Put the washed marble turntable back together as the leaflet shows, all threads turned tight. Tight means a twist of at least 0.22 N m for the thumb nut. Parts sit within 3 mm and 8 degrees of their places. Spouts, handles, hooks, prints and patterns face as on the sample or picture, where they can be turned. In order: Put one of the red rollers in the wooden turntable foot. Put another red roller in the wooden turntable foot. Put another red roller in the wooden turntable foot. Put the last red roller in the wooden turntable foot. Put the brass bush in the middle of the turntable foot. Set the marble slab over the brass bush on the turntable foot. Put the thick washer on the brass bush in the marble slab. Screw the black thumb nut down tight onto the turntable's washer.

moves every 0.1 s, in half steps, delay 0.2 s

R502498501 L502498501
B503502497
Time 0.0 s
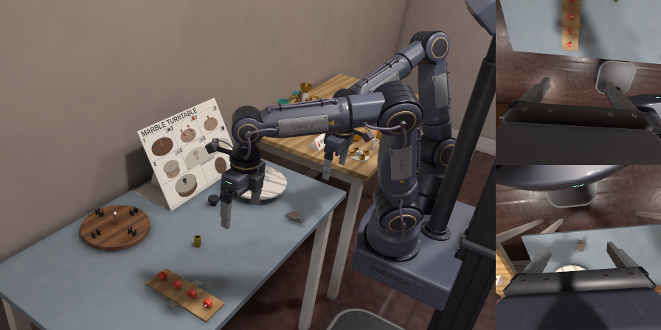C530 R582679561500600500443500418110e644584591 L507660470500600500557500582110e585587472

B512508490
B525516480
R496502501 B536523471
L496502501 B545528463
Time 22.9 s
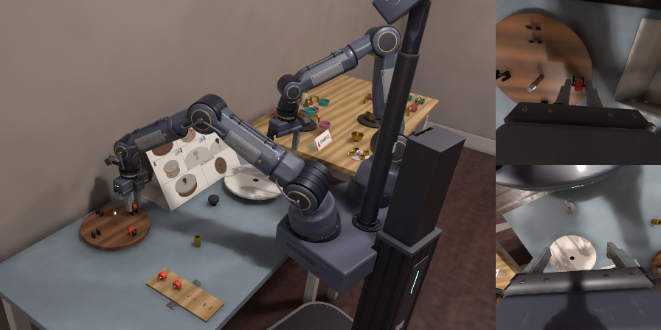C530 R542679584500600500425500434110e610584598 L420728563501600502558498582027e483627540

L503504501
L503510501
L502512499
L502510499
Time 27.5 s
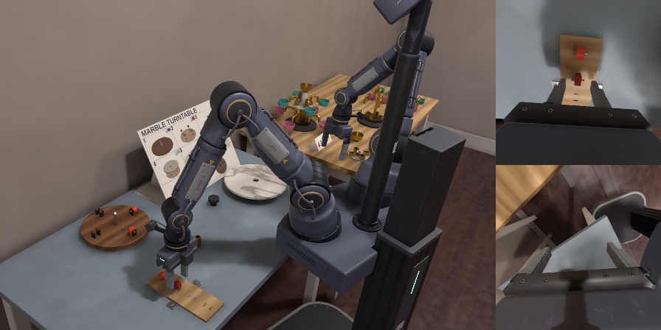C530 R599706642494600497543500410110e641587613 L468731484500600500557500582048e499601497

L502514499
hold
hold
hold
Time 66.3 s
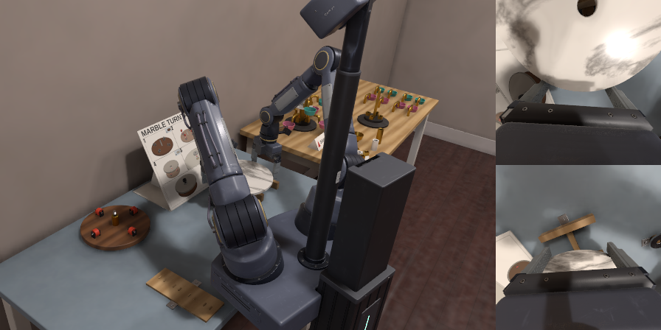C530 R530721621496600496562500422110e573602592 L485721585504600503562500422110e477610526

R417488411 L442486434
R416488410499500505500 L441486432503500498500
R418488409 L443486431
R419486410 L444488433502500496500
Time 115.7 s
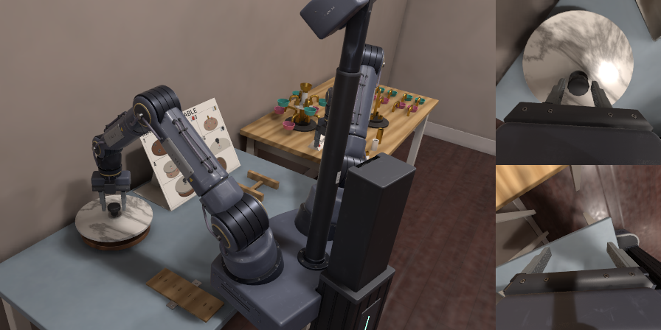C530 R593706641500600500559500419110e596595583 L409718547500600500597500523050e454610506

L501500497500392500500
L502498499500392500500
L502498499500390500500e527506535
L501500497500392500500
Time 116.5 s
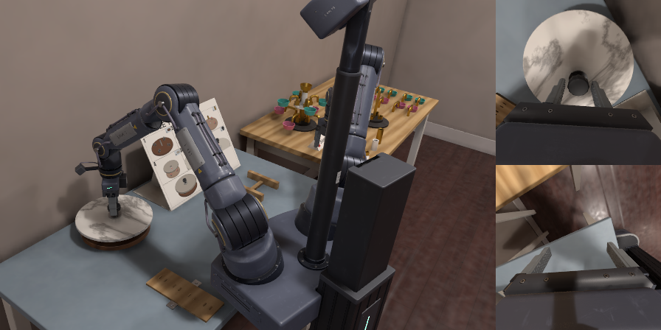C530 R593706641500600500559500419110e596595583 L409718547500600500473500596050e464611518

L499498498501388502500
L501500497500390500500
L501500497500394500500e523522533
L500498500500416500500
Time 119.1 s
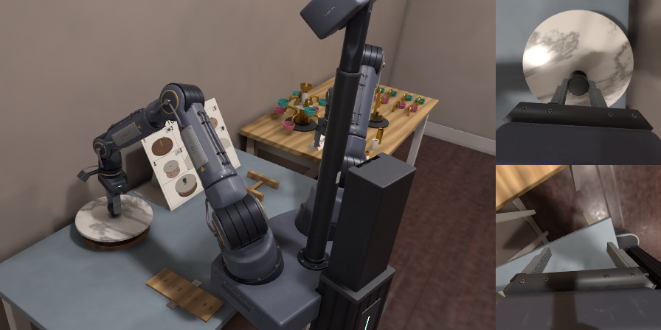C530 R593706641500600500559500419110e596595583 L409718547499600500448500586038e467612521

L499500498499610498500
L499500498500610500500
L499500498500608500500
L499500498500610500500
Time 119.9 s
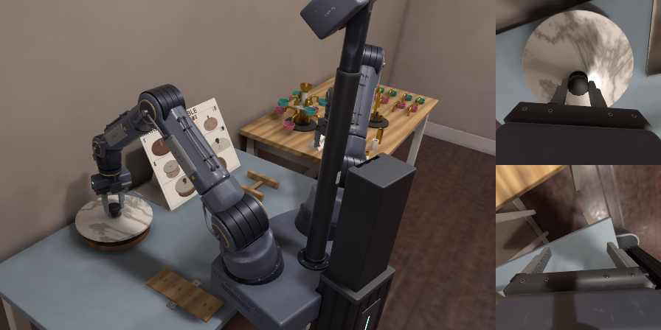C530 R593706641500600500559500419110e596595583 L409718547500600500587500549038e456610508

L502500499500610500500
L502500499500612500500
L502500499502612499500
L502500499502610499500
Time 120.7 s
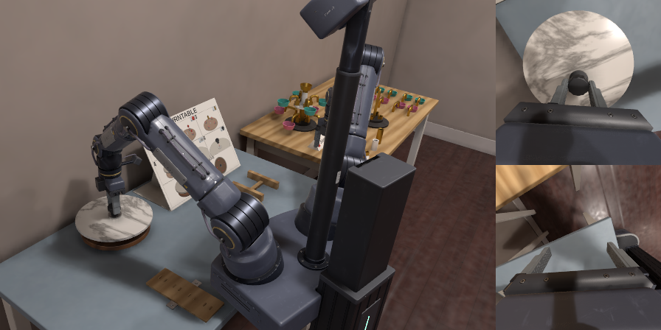C530 R593706641500600500559500419110e596595583 L409718547500600500546500411038e447612497

L501500497500588500500
L499500498502568499500
L499500498502538499500
hold
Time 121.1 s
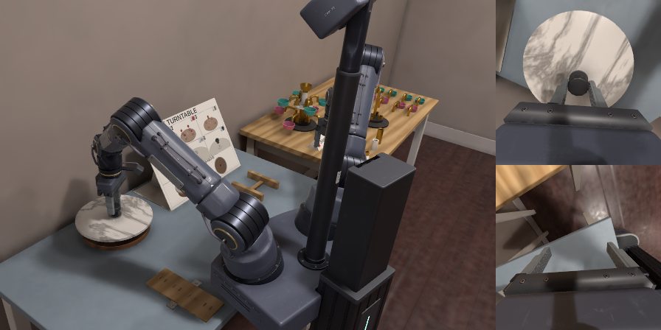C530 R593706641500600500559500419110e596595583 L409719547500600500481500402039e443614493

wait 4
L502502496
hold
hold
L502502496500504500518
hold
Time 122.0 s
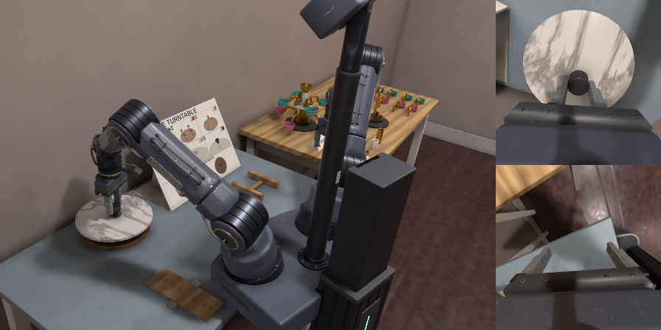C530 R593706641500600500559500419110e596595583 L409719547500600500471500404038e442615492

hold
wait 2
L500498500
L500494500
L502486499
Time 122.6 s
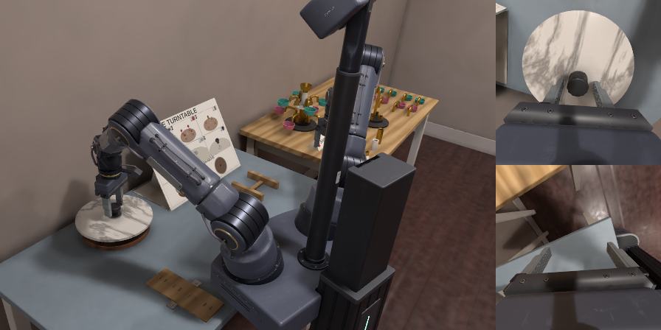C530 R593706641500600500559500419110e596595583 L409719547500600500470500405056e442615492

L500472496
L497458490
L486448480500500500534
L476442465
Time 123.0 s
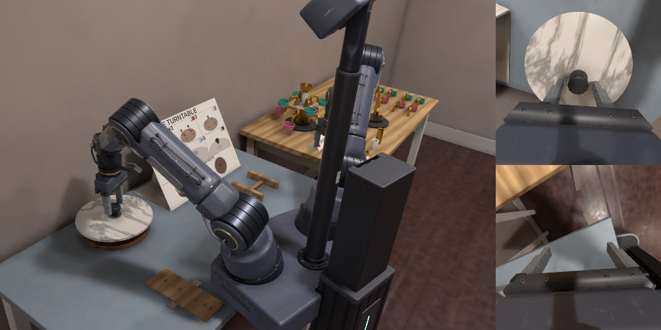C530 R593706641500600500559500419110e596595583 L409716547500600500469500405056e443614491

L465446446
L456454431e508480461
L452464428
L457470437
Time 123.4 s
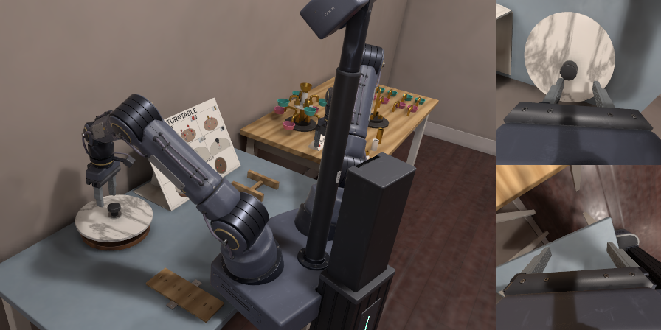C530 R593706641500600500559500419110e596595583 L406706542500600500469500405057e445609484

L467478450
L478484466
L489492481
L497496490
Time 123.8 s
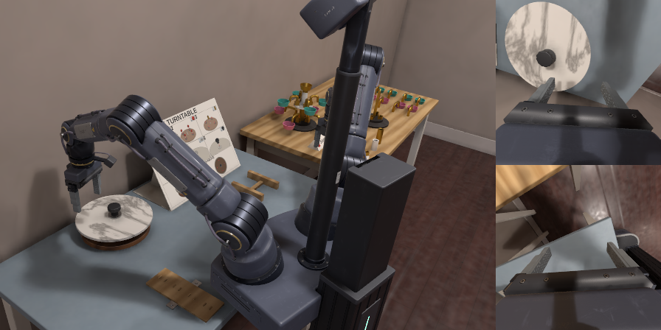C530 R593706641500600500559500419110e596595583 L395699527500600500469500405090e446607477

L500498496
hold
hold
hold
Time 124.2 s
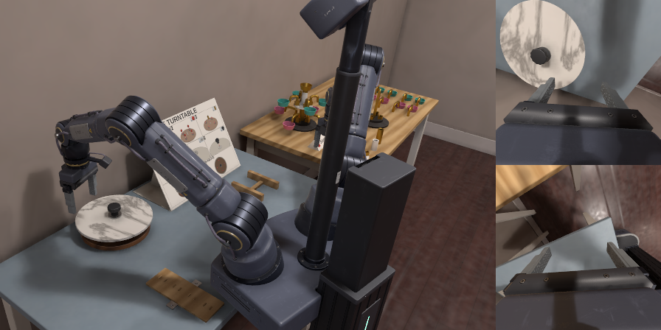C530 R593706641500600500559500419110e596595583 L394698525500600500469500405090e446606476

hold
hold
L502498499
hold
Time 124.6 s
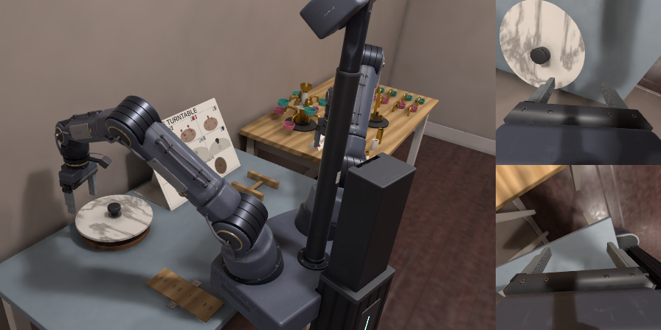C530 R593706641500600500559500419110e596595583 L394698525500600500469500405090e446606476

hold
hold
hold
hold
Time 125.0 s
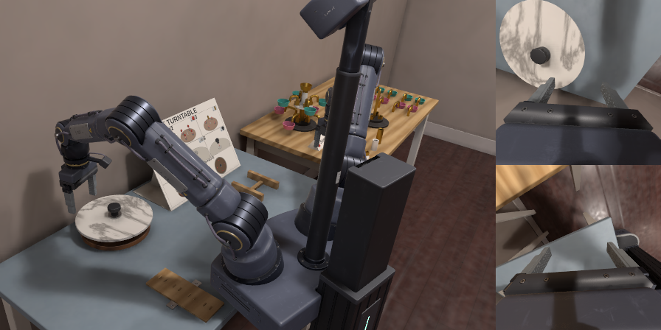C530 R593706641500600500559500419110e596595583 L394698525500600500469500405090e446606476

done
